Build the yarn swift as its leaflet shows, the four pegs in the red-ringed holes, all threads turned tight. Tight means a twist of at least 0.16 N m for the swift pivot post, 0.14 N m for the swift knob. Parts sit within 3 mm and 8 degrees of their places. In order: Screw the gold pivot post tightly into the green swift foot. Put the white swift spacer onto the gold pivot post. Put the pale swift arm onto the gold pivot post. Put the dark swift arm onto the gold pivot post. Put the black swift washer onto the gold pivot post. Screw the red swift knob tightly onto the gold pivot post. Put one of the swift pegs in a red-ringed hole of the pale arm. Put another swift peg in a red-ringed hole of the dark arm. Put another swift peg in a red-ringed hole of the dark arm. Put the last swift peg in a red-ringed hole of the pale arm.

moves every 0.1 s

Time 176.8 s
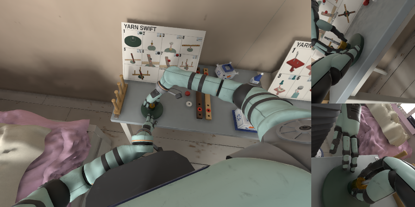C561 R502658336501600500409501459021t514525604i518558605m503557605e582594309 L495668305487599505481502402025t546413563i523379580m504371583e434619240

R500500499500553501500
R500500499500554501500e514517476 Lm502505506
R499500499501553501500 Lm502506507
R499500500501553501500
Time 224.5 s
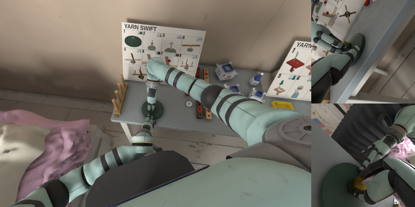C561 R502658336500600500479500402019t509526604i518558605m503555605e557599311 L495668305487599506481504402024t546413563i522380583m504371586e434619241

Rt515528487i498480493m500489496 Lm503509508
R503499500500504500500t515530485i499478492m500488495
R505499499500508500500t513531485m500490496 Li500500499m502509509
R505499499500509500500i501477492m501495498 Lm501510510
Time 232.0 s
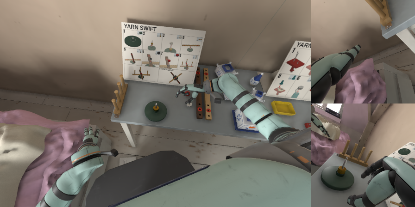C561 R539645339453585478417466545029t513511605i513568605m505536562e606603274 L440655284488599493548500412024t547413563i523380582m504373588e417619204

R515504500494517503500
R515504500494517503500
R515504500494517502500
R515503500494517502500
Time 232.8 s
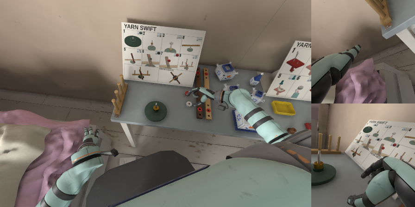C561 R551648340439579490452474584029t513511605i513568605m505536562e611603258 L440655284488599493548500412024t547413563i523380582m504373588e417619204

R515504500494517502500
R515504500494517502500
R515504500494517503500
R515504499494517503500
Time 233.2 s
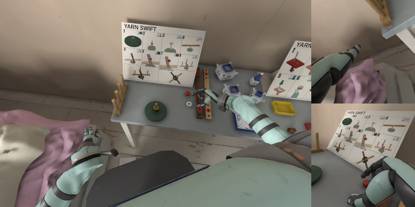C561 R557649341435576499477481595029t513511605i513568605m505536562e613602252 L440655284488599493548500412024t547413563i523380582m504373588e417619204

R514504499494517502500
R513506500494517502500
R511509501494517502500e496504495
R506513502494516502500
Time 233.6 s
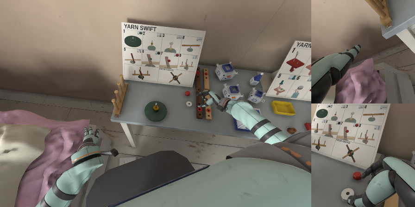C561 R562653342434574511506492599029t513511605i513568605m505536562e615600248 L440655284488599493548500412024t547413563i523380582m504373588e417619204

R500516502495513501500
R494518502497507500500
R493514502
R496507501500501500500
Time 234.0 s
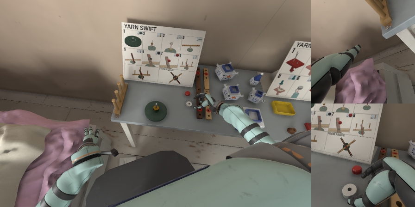C561 R559659343434574514516496599029t513511605i513568605m505536562e608607246 L440655284488599493548500412024t547413563i523380582m504373588e417619204

hold
hold
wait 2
R502500500
R503500500
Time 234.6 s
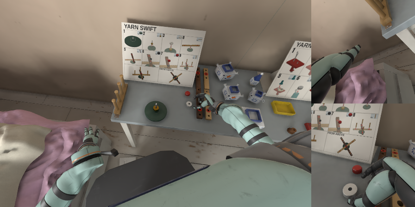C561 R559659343435574514516496599029t513511605i513568605m505536562e607608246 L440655284488599493548500412024t547413563i523380582m504373588e417619204

R503501500
hold
hold
hold
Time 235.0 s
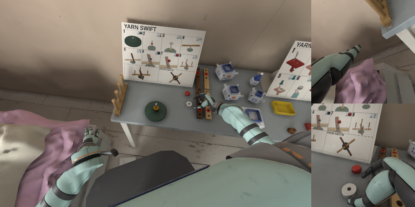C561 R559659343434574514516496599029t513511605i513568605m505536562e607607246 L440655284488599493548500412024t547413563i523380582m504373588e417619204

R495507500
R489514502
R489515502
R491512502
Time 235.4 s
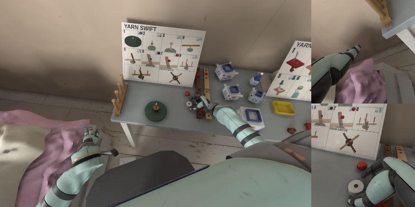C561 R555664344434574514516495599029t513511605i513568605m505536562e603610248 L440655284488599493548500412024t547413563i523380582m504373588e417619204

R496507501
hold
hold
Rt498502500i500497500
Rt498504500i500495500
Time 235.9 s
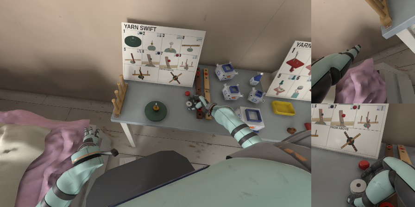C561 R554665344434574514516496599028t514512605i513567605m505536562e602611249 L440655284488599493548500412024t547413563i523380582m504373588e417619204

Ri500495500
Rt498505500i500495500
Ri500495500
Rt498505500i500495500
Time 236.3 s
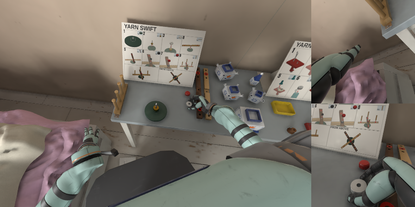C561 R554665344434574514516496599023t515514605i513562605m505536562e602611249 L440655285488599493548500412024t547413563i523380582m504373588e417619205

Rt498505500i500494500
Rt498506500i500494500
Rt498506500i500494500
Rt498505499i500496499
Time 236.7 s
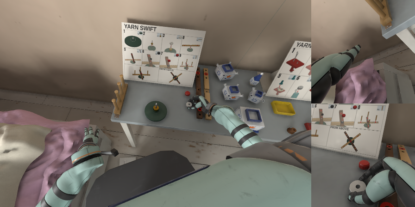C561 R554665344434574514516496599018t515516605i513557606m505536562e602611249 L440655285488599493548500412024t547413563i523380582m504373588e417619205

Rt498510497i501492497m500500498
Rt499514496i502488496m500500497
hold
Rt499514497i502488497m500500497
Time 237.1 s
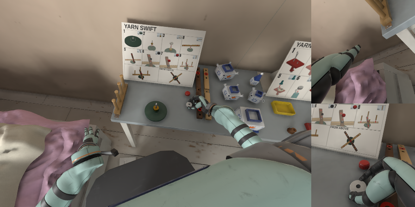C561 R554666344434574514516496599016t515517604i513556605m505537560e602611248 L440655284488599493548500412024t547413563i523380582m504373588e417619204

hold
Rm500500497
Rt498511498i501489497
R501499499t498506499i500494498m500500497
R501490499t498507499
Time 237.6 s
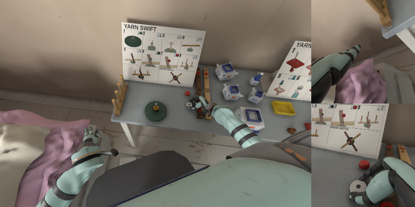C561 R554665344435574514516496599017t514517604i512556605m505537555e602611248 L440655284488599493548500412024t547413563i523380582m504373588e417619204

R499480499t499506499i501494499m500501499
R489477496
R477479493500501500500t501507499i501493499
R467479491500503500500
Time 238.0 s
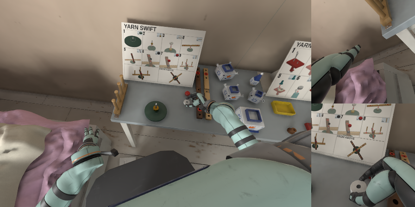C561 R548656342435574514517496598017t513517604i513557606m505537555e597614243 L440655284488599493548500412024t547413563i523380582m504373588e416619204

R461478490500504501500t501508499i501491498
R458478489500503501500t501507499i501493498e455517490
R457478488501503500500t501508499i501492498e465511495
R457478488501504500500t501510498i501491497m500500499e473508501
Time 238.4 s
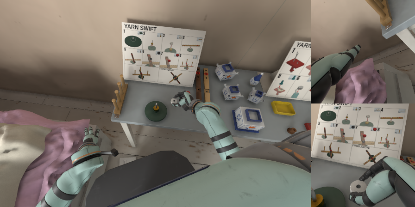C561 R527645337436574519523495597017t514517605i512556605m505537555e581620237 L440655284488599493548500412024t547413563i523380582m504373588e417619204

R457478488500503501500t501511498i502489497e476507505
R460480489500503501500t501512498i502488497m500500498e477506508
R465484490500503500500t501514497e479505509
R477497493e489504510
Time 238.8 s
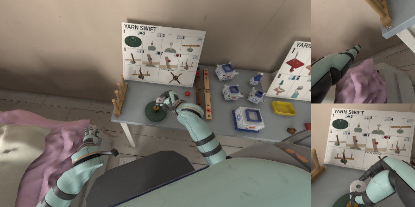C561 R510638333437574522528495596017t514518604i513556605m505537553e572623239 L441655284488599493548500412024t547413563i523380582m504373588e417619204

R489509496t501513497i502487496e499502509
R497509498t501511498i502489497e500501507
R501503499500500501500t501507499i501492498e498501505
Rt500506499i500494498m500500501
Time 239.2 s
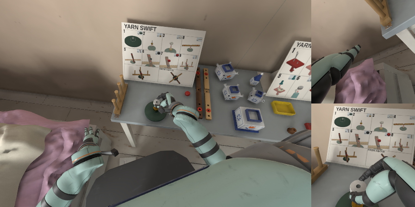C561 R508641333436574522528495596017t514517605i513556605m505537553e573623240 L441655284488599493548500412024t547413563i523380582m504373588e417619204

Ri500494499m500500502
hold
hold
R501503502e497501508
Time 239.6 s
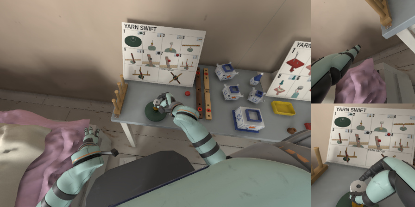C561 R508641333436574522528495596017t514518605i512557606m505537554e574623240 L441655284488599493548500412024t547413563i523380582m504373588e417619204

R501507504e500501512
R501509502e502501511
R501509500e502501508
Re499501506
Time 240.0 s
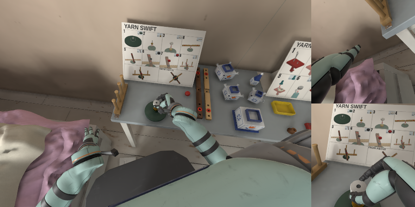C561 R508645334436574522528495596017t514518605i512557606m505537554e576622243 L441655284488599493548500412024t547413563i523380582m504373588e417619204

hold
hold
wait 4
R501506499
R501513499
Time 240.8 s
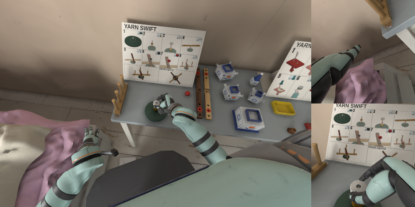C561 R508645334436574522528495596017t514518605i512557606m505537554e577622243 L441655284488599493548500412024t547413563i523380582m504373588e417619204

R501515499
R501514500
R501514500e497501506
R501512499t501504500i501495499m500500501e500501508
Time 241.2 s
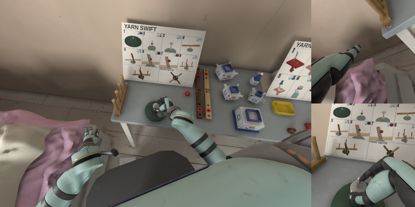C561 R507652334436574522528495596017t514517605i512557606m505537554e577622243 L441655284488599493548500412024t547413563i523380582m504373588e417619204

R502507500t500502500i500498500
Rt500499500i500501500m500500499
Ri500502500m500500499
Rt500499500i500502500
Rt500498500i500503500
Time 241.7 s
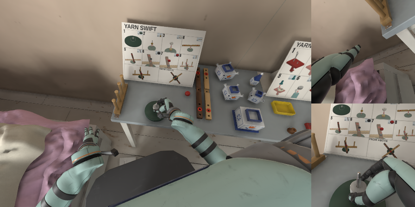C561 R508654334436574522528495596020t514516605i512559606m506537554e578622244 L441655284488599493548500412024t547413563i523380582m504373588e417619204

Rt500494500i500507500m500500502
R501499499t499494500i500508500m500499505
Rt499497500i500505500m500499506
Rt499501500m500500505
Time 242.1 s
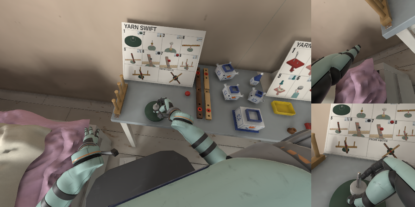C561 R508654334436574522528495596028t514510605i512566606m506536559e578622243 L441655284488599493548500412024t547413563i523380582m504373588e417619204

Rm500500503
Rm500500502
hold
hold
R509491497
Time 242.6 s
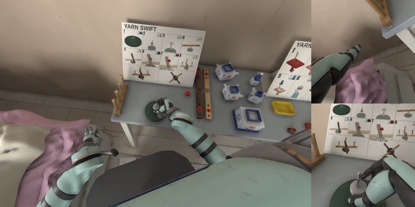C561 R508654334436574522528495596027t513512605i512566606m506536562e578622243 L441655284488599493548500412024t547413563i523380582m504373588e417619204

R517482495500501500500
R526481495500505500500
R532483497500510500500
R532490501500514500500e492500484
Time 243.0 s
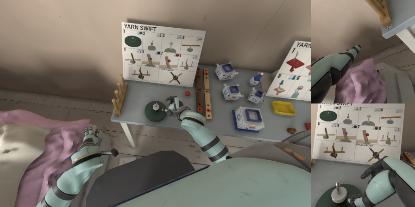C561 R520646332439574529538496592027t513512605i512566606m506536562e582620237 L440655284488599493548500412024t547413563i523380582m504373588e417619204

R530498504499516500500e489501490
R529502505499518500500e492501495
R528502506500518500500e495502500
R528502505500518500500e495502503
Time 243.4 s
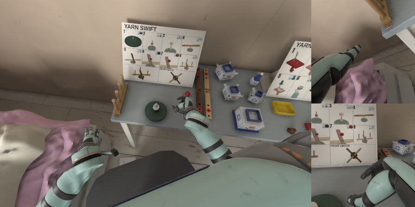C561 R531647335447574541558497581027t513512605i512566606m506536562e581620234 L441655285488599493548500412024t547413563i523380582m504373588e417619204

R528502505499518500500e496502505
R527502506499518500500e493503506
R527503506499518500500e491505506
R527503506499518500500e493504509
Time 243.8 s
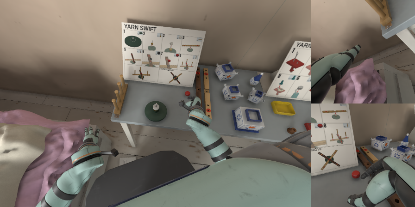C561 R545648338461575554580499560027t513512605i512566606m506536562e581620234 L440655284488599493548500412024t547413563i523380582m504373588e417619204

R527502506499518500500e494504512
R528502506500518500500e492505511
R528502506499518500500e491505512
R526502506499517500500e485506512
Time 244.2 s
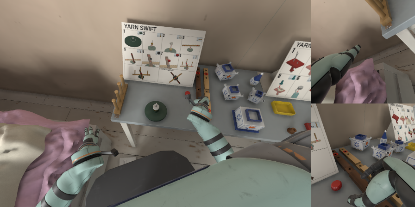C561 R557649341477575562593500536027t513512605i512566606m506536562e580621238 L440655284488599493548500412024t547413563i523380582m504373588e417619204

R526502507499517500500e479507511
R527503506499518500500e476507512
R527502506499518500500e476506514
R527503507499518499500e477506517
